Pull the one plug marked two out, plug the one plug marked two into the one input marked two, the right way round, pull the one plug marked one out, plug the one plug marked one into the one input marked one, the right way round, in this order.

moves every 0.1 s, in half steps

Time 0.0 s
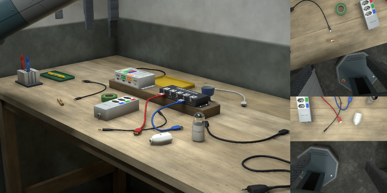C518 R472562579500600500555500416128e486510497 L420563664500600500555500416128e352509712

R498498499 L498498499
R502504507
R509512520
R520528545500498500500
R534542569500496500500
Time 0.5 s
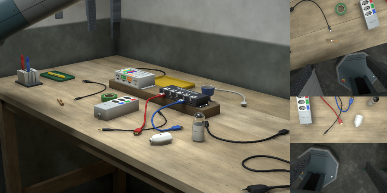C518 R474565583500600500555500417128e487511499 L421563664500600500555500416128e352509712

R544556588500494500500e523524583
R551566601501494498460e522528593
R556570608501494498460e520532602
R558572612501494498460e518538608
R558572615501494498460
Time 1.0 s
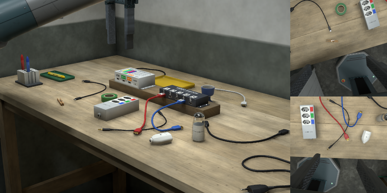C518 R485578603499600499559500419072e491516517 L421563664500600500555500416128e352509712

R558574615501494498460
R558574615503494497473
R560574616503494497500
R561574615503492497500
R561574615e487552621
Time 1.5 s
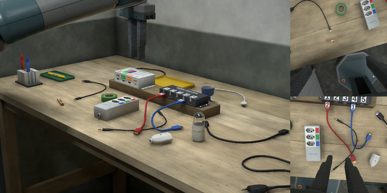C518 R495591624499600499562500421029e492526539 L421563664500600500555500416128e352509712

R560574613503494497500e480554623
R560576613503494497500e470554628
R557580611503492497500e463566630
R555586607e454572635
R549590595503494497500
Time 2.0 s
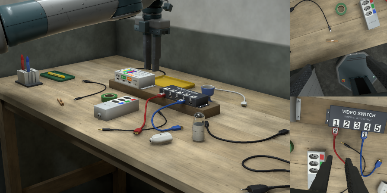C518 R508609649499600499565500424029e486537564 L420563664500600500555500416128e352509712

R542594578
R530586555
R519572534
R510548516 L498498496
R505526504
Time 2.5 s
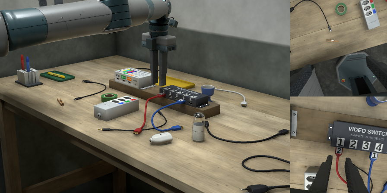C518 R513624658500600500566500425029e478549580 L420563664500600500555500416128e352509712

hold
hold
hold
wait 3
R497496495
R498494493
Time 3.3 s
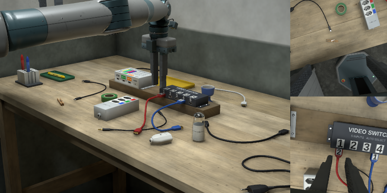C518 R513625658500600500566500425029e478550580 L420563664500600500555500416128e352509712

hold
hold
R498498496
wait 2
R498512499
R500526500
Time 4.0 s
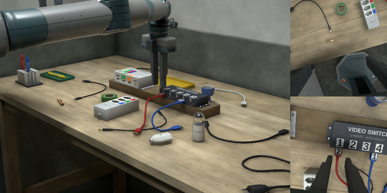C518 R513624658500600500566500425029e479550579 L420563664500600500555500416128e352509712

R500544503
R502552504
R502550504
R502540504
R502524501
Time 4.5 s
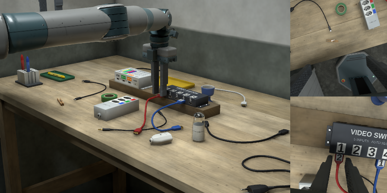C518 R514633659500600500566500425029e477556582 L420563664500600500555500416128e352509712

R500512497
hold
R498500496
hold
R497498497500500500470
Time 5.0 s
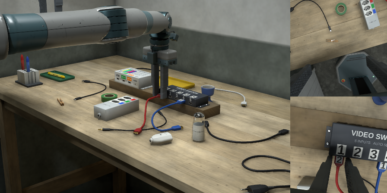C518 R514636660500600500566500425029e476557583 L420563664500600500555500416128e352509712

hold
R497498497
hold
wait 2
R492498491
R484498485
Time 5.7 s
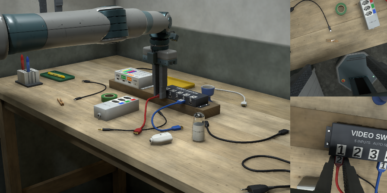C518 R514636660501600500566500425019e476557583 L420563664500600500555500416128e352509712

R478498479
R474498471
R481498464
R497498459
R520498460
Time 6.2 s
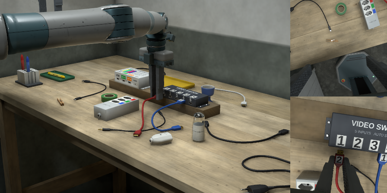C518 R511635655501600500566500425019e481555576 L420563664500600500555500416128e352509712

R529500464
R529500474
R524498486
R514496496
hold
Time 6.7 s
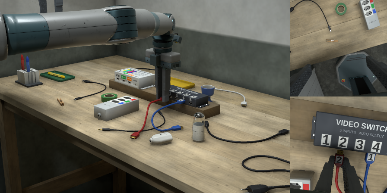C518 R517636651500600500566500425019e483556573 L420563664500600500555500416128e352509712

R501498498
hold
hold
hold
R501496498
R504496501
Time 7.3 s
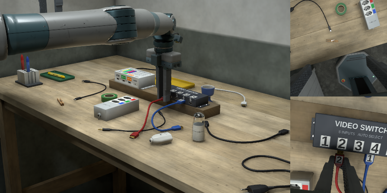C518 R517636651500600500566500425019e483556573 L420563664500600500555500416128e352509712

R505496504
R506498505
R508498506
R511498506
R511498509
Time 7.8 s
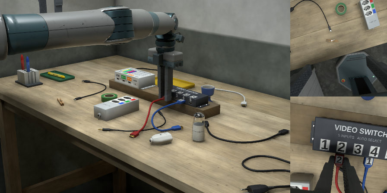C518 R518636652499600499566500425019e481557577 L420563664500600500555500416128e352509712

R512498510
R515498510
R517498511
hold
hold
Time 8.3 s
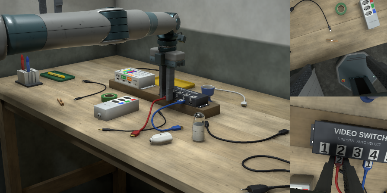C518 R519636653499600499567500425019e477558581 L420563664500600500555500416128e352509712

R504498501
R498498496
R497498495
hold
hold
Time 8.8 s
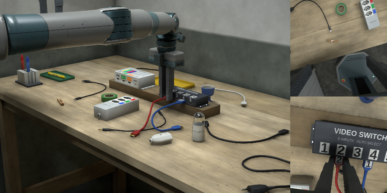C518 R519636653500600500567500425019e480557578 L421563664500600500555500416128e352509712

hold
hold
hold
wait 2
R497498495500500500511
hold
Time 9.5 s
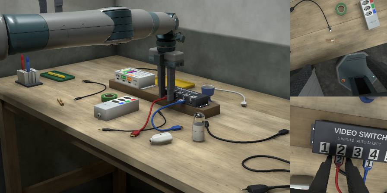C518 R519636653500600500566500425030e480557578 L420563664500600500555500416128e352509712

hold
hold
R498490496
R494474495
R499462486
R510456472
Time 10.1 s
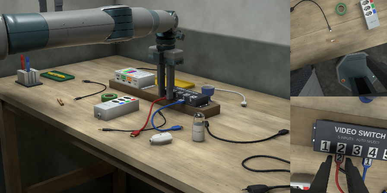C518 R519633653500600500566500425030e481555577 L420563664500600500555500416128e352509712

R530464454
R549474440
R558496436
R553518445
R536532462
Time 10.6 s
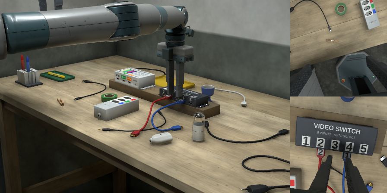C518 R528630643500600500566500425030e485553569 L420563664500600500555500416128e352509712

R521538481
R510530490
R501520496
hold
hold
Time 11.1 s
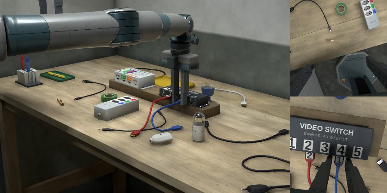C518 R530635641500600500566500425030e485557569 L420563664500600500555500416128e352509712

hold
R500498497
R500498497500500500470
hold
hold
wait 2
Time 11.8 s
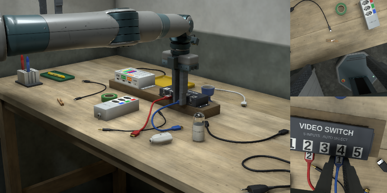C518 R531636641500600500566500425019e485557569 L420563664500600500555500416128e352509712

hold
R490498490
R483496483
R475494477
R469488472
R470468473
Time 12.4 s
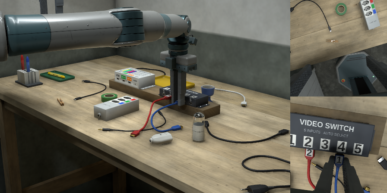C518 R529636640501600500566500425019e488555564 L421563665500600500555500416128e352509712

R483446483
R491422492
R490408500
R474410520
R453422542e478454539
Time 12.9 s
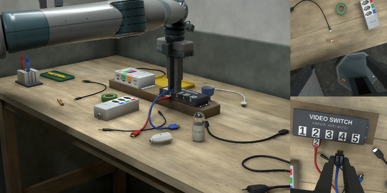C518 R526624638500600500566500425019e489547560 L421563664500600500555500416128e352509712

R430450570
R418476588
R423514584
R439544569
R463572542
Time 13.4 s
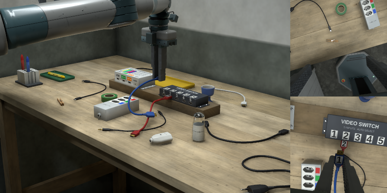C518 R513617652500600499567499425019e482545573 L420563664500600500555500416128e352509712

R481586520
R495586506
R500574503
R506550505
R511528509
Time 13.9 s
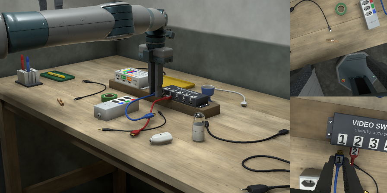C518 R510633656500600500566500425019e480554577 L420563664500600500555500416128e352509712

hold
R506502502
hold
hold
R500498497
hold
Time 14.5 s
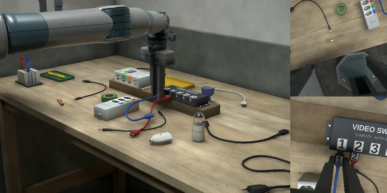C518 R512635658500600500566500425019e479556579 L420563664500600500555500416128e352509712

hold
R498498499
R500498500
R502498501
R506498502
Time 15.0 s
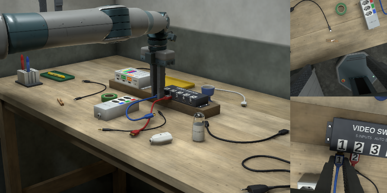C518 R512636658500600500566500425019e478556580 L420563664500600500555500416128e352509712

R507498504
R509498505
R511498509
R512498510
R514498511
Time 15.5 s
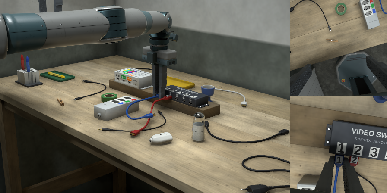C518 R513635659499600499566500425019e475557584 L420563664500600500555500416128e352509712

R515498513
hold
hold
R503498503
R495498496
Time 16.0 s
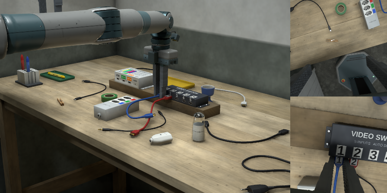C518 R514635660499600498566500425019e472558588 L420563664500600500555500416128e352509712

R494498495
R494498495
hold
hold
hold
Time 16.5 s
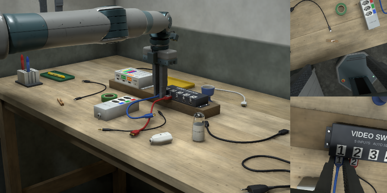C518 R514636660500600500566499425019e476557583 L421563664500600500555500416128e352509712

hold
R495498496502500501510
R495498496502500501503
R497496495
R497484495
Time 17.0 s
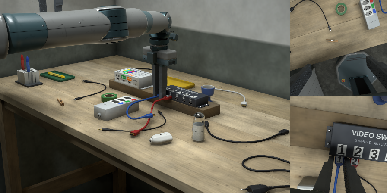C518 R514636660500600500566500425022e476557583 L420563664500600500555500416128e352509712

R495468493
R492450491
R487436487
R481422482
R478410477500500500540
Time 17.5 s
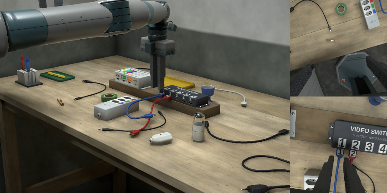C518 R512625658500600500566500425022e479551579 L420563664500600500555500416128e352509712

R474404471500500500540
R473406473499500502540
R476420475499500502537
R481440482
R487462487
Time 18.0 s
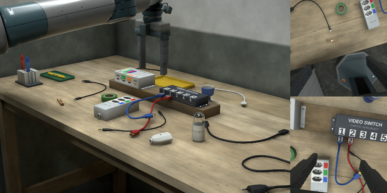C518 R508610654500600500566500425099e482540572 L420563664500600500555500416128e352509712

hold
hold
hold
hold
hold
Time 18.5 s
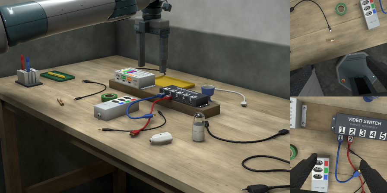C518 R507608654500600500566500425099e482539572 L420563664500600500555500416128e352509712

hold
hold
hold
hold
hold
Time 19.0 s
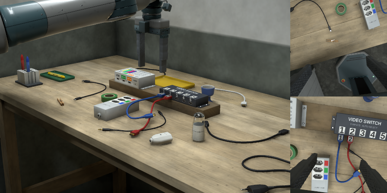C518 R507608654500600500566500425099e482539572 L420563664500600500555500416128e352509712

done
